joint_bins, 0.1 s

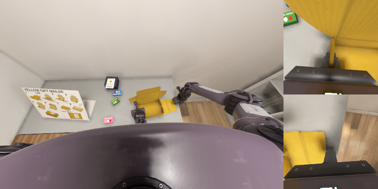R joints 42 44 -83 58 -49 -14 87, 430 -355 12, 0 0 -100, 17 -99 0, 0. L joints -9 -7 -40 69 42 -34 12, 393 15 21, 52 9 -85, 17 -99 0, 9. Torso joints 911. Base. Camera 113 -6 843, 47 -3 -88, -7 -100 0

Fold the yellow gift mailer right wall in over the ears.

128 128 128 129 128 127 129 1 128 128 128 128 128 128 128 16 128 128 128 128
